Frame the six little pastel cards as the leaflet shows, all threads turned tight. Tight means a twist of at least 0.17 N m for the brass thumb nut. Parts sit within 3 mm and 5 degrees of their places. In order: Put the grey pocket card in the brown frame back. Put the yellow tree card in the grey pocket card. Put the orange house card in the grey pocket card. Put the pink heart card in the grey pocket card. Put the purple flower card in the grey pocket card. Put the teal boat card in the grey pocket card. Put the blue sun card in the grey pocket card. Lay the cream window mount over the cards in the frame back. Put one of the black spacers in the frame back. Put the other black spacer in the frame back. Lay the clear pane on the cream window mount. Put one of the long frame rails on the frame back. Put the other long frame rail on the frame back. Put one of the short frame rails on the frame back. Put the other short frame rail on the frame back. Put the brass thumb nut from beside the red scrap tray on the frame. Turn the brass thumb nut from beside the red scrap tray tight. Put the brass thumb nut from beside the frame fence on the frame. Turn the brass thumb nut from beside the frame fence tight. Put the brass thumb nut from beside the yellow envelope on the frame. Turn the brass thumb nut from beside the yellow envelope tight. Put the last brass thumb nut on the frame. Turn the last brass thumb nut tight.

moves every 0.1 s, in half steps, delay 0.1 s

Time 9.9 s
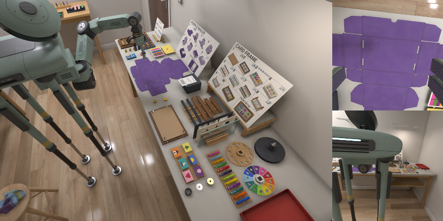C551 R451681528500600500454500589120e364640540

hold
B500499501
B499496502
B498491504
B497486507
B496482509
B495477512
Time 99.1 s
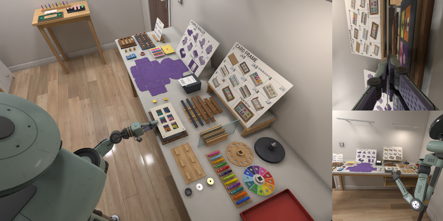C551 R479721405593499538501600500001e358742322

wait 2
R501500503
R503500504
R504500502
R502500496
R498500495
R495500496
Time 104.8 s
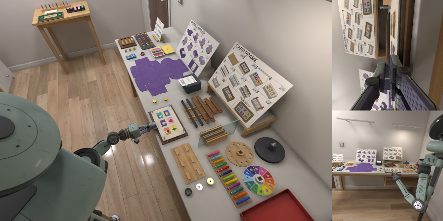C551 R475724403593505538496600499006e355739318

hold
R500482500
R495462502499500502500
R488454512495500511500
R483458527492500521500
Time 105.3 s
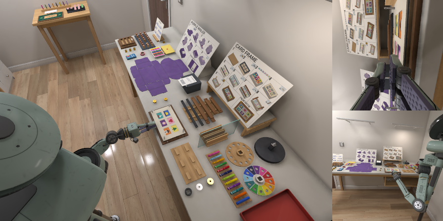C551 R474720403593505538495600498006e353737320

R485462537489502528500e463420587
R488468543486502533504
R507472541487500536500
R527478533487500536510
R541482526488500534500
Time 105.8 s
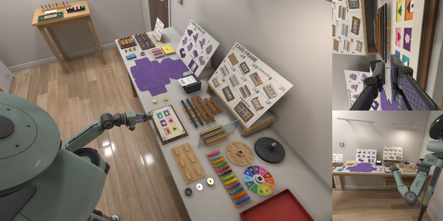C551 R471711413588533534469594489010e345715343

R546484524487498532500
R547490518490498526500
R546492515491500524503e546418584
R552494516491500529500
R562496519488500534504
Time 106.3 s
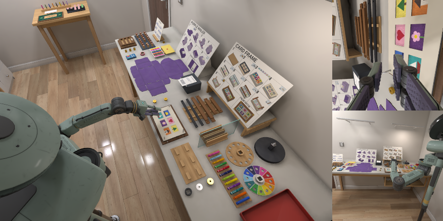C551 R483707418575559529444580479020e354692371

R569500518487500536500
R570504516485500535500
R570506516487500536500
R573510515486500538500e631432556
R573512515486500538500e639440544
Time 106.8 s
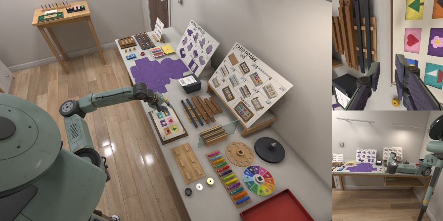C551 R501707423552583520422555471024e381670393

R573514515487502536500e642456532
R573516515487502536500
R571516514487500536500
R571514514488500534500
R567514512489500532500
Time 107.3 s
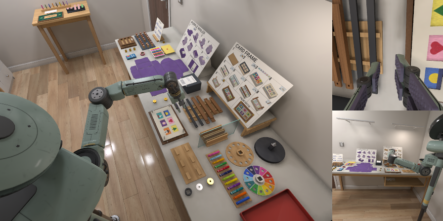C551 R520711427520598507408522467024e420660401

R551512509492500525500
R534508507494500517500
R517504506498500508500
hold
hold
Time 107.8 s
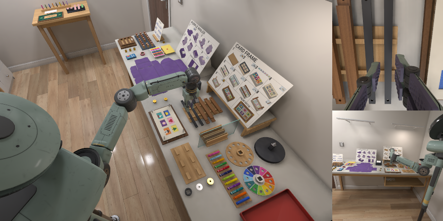C551 R532713429500600499406500466024e448660397

hold
R500514500
R499528502
R497542501e496512505
R497546501
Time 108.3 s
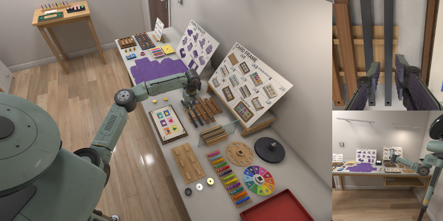C551 R532716429500600500406500466024e447662398

R497540501
R500528500
R500512500
hold
R500500500
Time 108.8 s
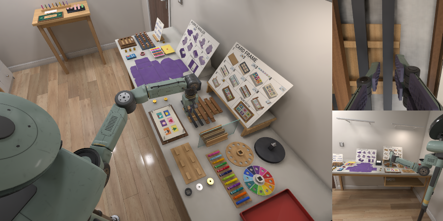C551 R532725429500600500406500466024e446665399

hold
R500500500500500500485
hold
R500498500
hold
hold
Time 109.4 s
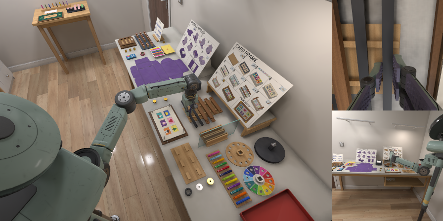C551 R532724429500600500406500466016e446665399

hold
R500484500
R500468500
R498454499
R493450497
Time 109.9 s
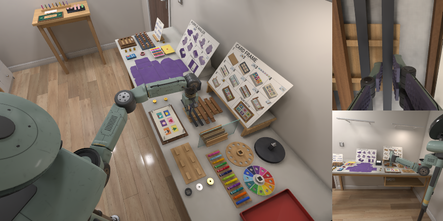C551 R532721430501600500406501466016e446664399

R477464489e472474502
R458482477499498502500
R436494467499496502500
R426498460
R429500464497498501500e420490506
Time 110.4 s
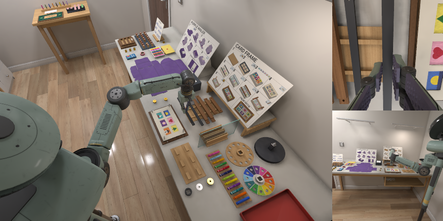C551 R523714425500600501406500465016e436659400

R441502470497496501500e439488502
R463506480
R483508490
R494506495499500502500
R498502499
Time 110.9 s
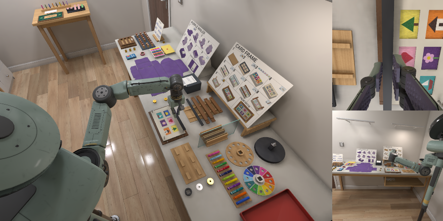C551 R511714418500600500407500463016e422657401

hold
hold
R500502500
R500504500
R500506500
R500506500
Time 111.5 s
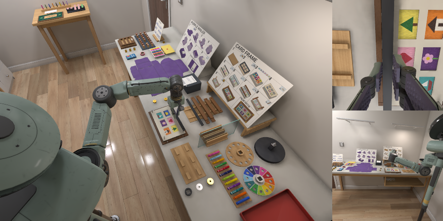C551 R510715418499600500407499463016e422657401

R500508500
R500508500
R500500500
hold
hold
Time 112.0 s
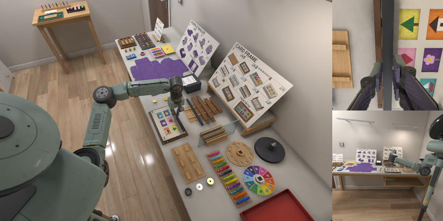C551 R510717418499600500407499463016e422658401

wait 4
R502500501
R501502503
R502502501
R503502499
R502502496
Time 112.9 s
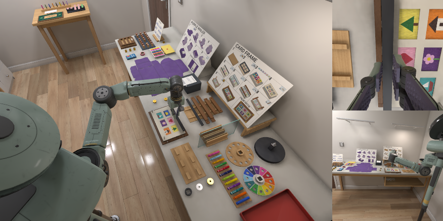C551 R510716418499600500407499463016e422658401

R499502497
hold
R497502501
R499502502
R502500501
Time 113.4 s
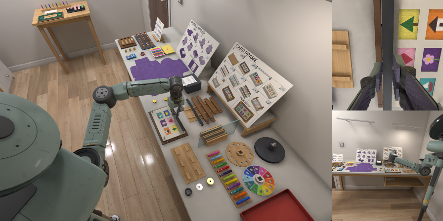C551 R510716418499600500407499463016e422658401

hold
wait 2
R500502500
R500504500
R502506501
hold
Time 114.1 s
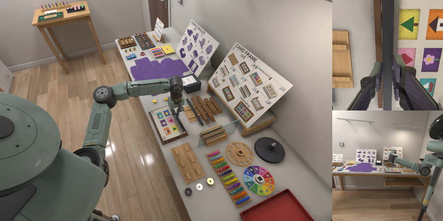C551 R510717418499600500407499463016e422658401

hold
R500500500
hold
R500502500
R499506497501500498500
R497510496
R499510497
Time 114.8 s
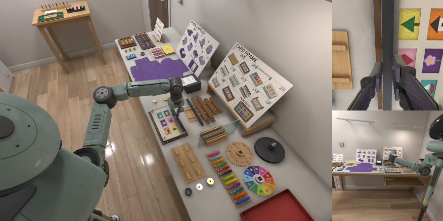C551 R510718418500600500407500463016e421659401

R503504499
R504502502
R503502504
R498502504
R496504503
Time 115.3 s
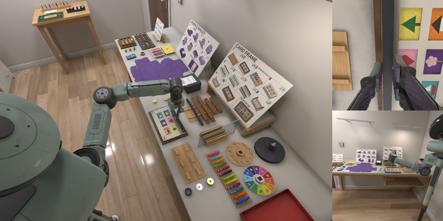C551 R510719418500600500407500463016e421660401

hold
R501502498
R501502498
hold
hold
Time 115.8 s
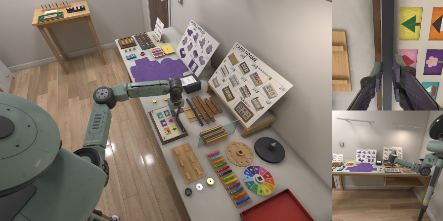C551 R510720418500600500407500463016e421660401

hold
R500502500
R500506500
R500508500
R500508500
R500510500
R500510500
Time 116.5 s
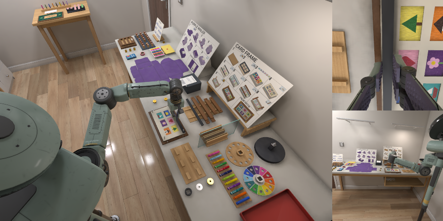C551 R510721418500600500407500463016e421661401

R500508500
R500508500
R500506500
R500504500
hold
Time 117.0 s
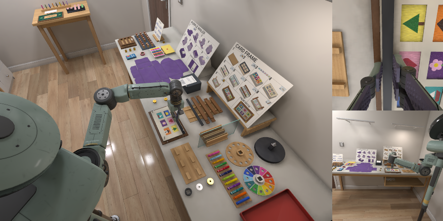C551 R510723418500600500407500463016e421662402

hold
R500500500500500500510
R500500500500500500505
hold
hold
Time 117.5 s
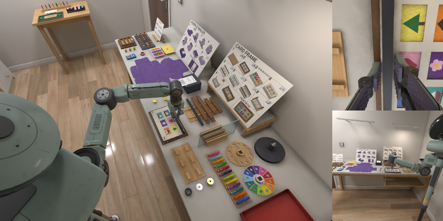C551 R510723418500600500407500463021e421662402

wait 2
R500484500
R502468501e502482496
R511456505e512474494
R523454511500502500503e525478494
R548468521e555490495
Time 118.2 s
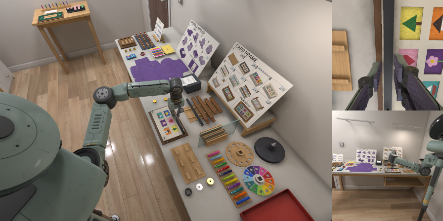C551 R511718418500600500407500463021e422659401

R568486530500502500500e578502495
R582498537500502500500e594508489
R587500540500502500500e608512483
R584502538500502500500e607514476
R574502535e598512471
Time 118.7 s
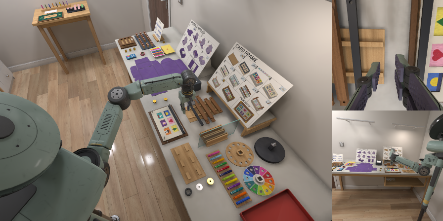C551 R529713426500600499406500465024e443659399

R556500527503502499500
R536500517503502499500
R518502509
hold
hold
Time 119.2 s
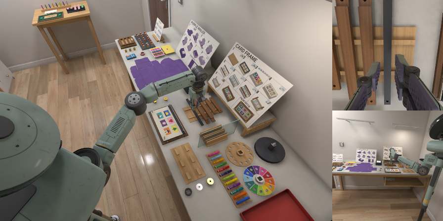C551 R541713432500600499406500466024e461662393

hold
R500514500
R499528502
R499544502
R499548502
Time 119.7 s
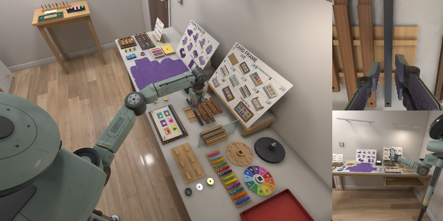C551 R541716432500600500406500466024e460663393

R499538502
R497526501
R500512500
hold
hold
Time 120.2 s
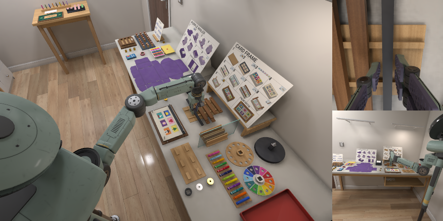C551 R541725433500600500406500466024e459668394

hold
R500500500500500500485
hold
hold
hold
hold
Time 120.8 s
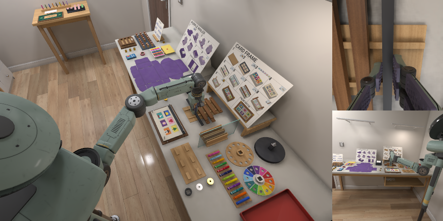C551 R541725433500600500406500466016e459668394

hold
hold
R500482500
R500464500e503474495
R496450498
R487448494
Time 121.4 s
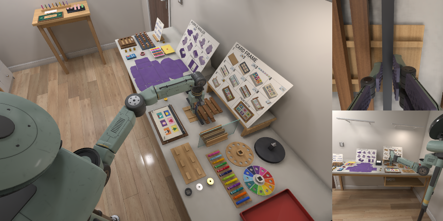C551 R541721433500600500406500466016e459665394

R465464485
R441484474
R419496466498498499500
R406498460e386484525
R399500456497498501500e386482516
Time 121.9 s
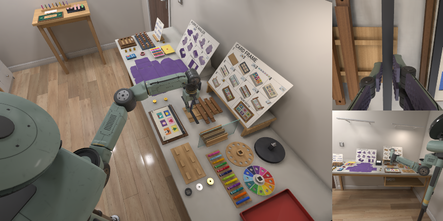C551 R530714427501600500406501466016e444660399

R398500453
R401500457499498502500
R399500456
R397500455497498501500e395490488
R404500456e402490482
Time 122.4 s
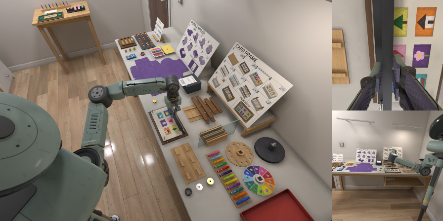C551 R503714416501600501407501464016e414657400

R414502461497498501500e416492480
R431502469
R454506480
R477510489
R493510497
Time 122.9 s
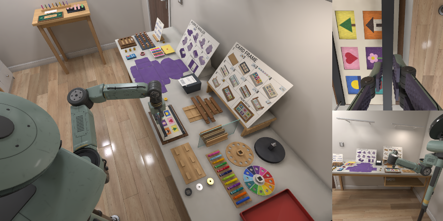C551 R484714407501600500407501463016e393655395

hold
hold
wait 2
R500504500502498501500
R500508500
R500508500
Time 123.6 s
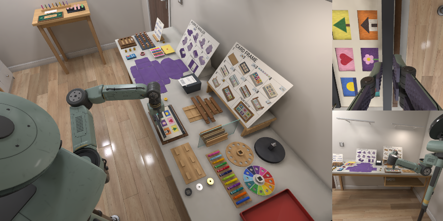C551 R483716406500600500407500463016e393656395

R500506500
R500506500
R500508500
R500500500
hold
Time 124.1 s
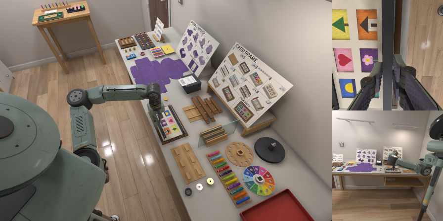C551 R483717406500600500407500463016e393657396

hold
hold
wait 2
R501500503
hold
R502500501
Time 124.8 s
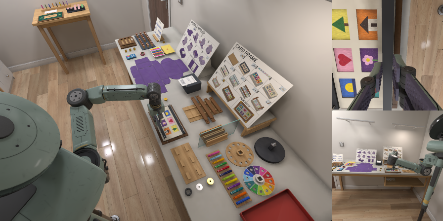C551 R483717406500600500407500463016e393656396

R503500499
R501500498
R497500496
R496500500
hold
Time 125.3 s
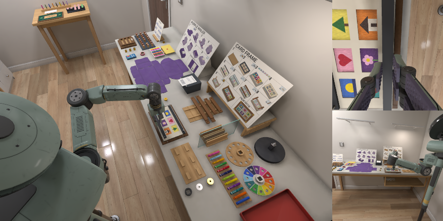C551 R483717406500600500407500463016e393656396

hold
R502500501
hold
hold
hold
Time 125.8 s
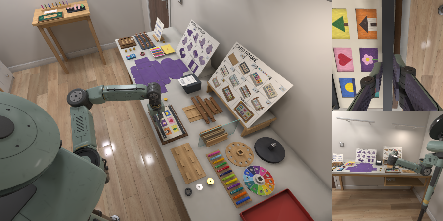C551 R483717406500600500407500463016e393657396

R500502500
R500504500
R500506500
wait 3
R500502500
R500506500
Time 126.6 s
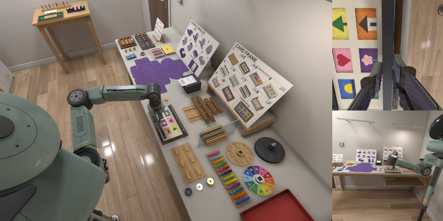C551 R483718406500600500407500463016e393657396

R502510501
R500510500497500501500
R496504498
R496500498500500500500
R500500496
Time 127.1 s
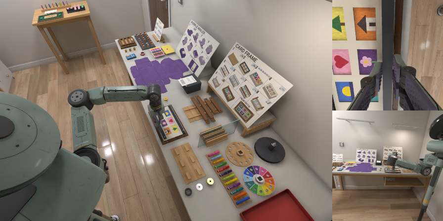C551 R482719406499600499407499463016e393658396

hold
R503502499
hold
R502502501
R500502500
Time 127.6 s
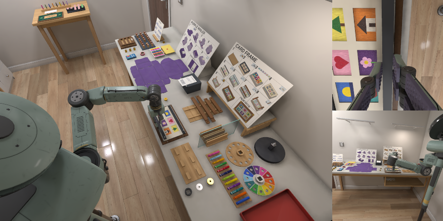C551 R483720406500600500407499463016e393658396

hold
hold
hold
R500504500
R500506500
R500508500
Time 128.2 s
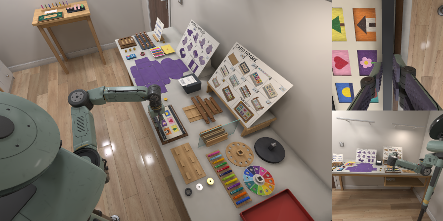C551 R483720406500600499407499463016e393659396

R500510500
R500510500
R500510500
R500508500
R500508500
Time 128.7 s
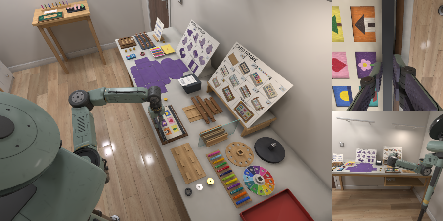C551 R483723406500600500407499463016e393660396

R500506500
hold
hold
R500500500500500500510
R500500500500500500505
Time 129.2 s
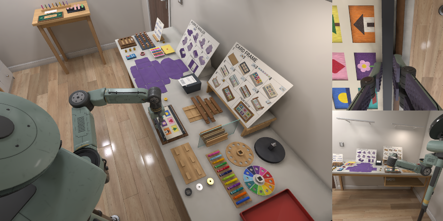C551 R483724406500600500407500463016e393660397

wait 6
R500502500
hold
hold
R500484500
R503464499500502500500e500478496
R509446495500506500500e509468495
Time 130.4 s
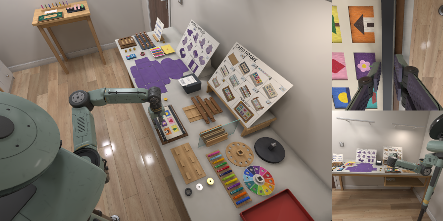C551 R483722406500600500407500463021e393660396

R518438491500512500500
R533446482500524500500
R545460475500532500500
R551466471500536500500
R555466469500538500500
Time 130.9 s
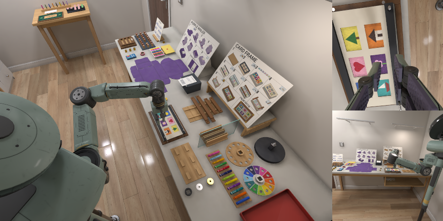C551 R489709403500600500402500478021e399654397

R555466469500538500500e555484506
R552466470500538500500e554484504
R552466470500538500500e556488503
R552468470500538500500e557490501
R554468470500538500500
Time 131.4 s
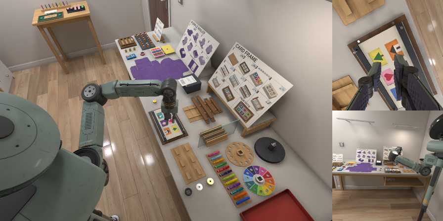C551 R503700394500600500401500513021e414651398

R551468473500536500500
R543472476501528498500
R536476480501524498500
R539476479500528500500
R546472473500534500500e551488491
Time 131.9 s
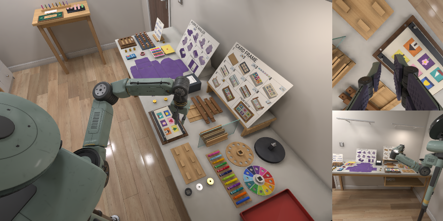C551 R516692388500600500409500541021e427649398

R550468469500536500500e557486487
R552466470500538500500e558488486
R551466471500538500500e557490483
R554466470500538500500e559490479
R555466469500538500500e562492477
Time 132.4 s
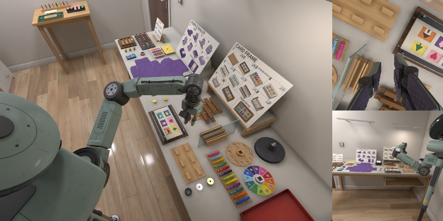C551 R529684380500600500427500569021e443646395

R552468470501536498500e559490475
R551468471501536498500e555490473
R548470474500534500500e551490471
R537476478500526500500
R525484485501518498500
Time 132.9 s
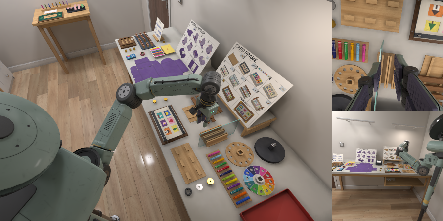C551 R543675372500600500455500589021e459643387

hold
R504498497
hold
hold
R514508507
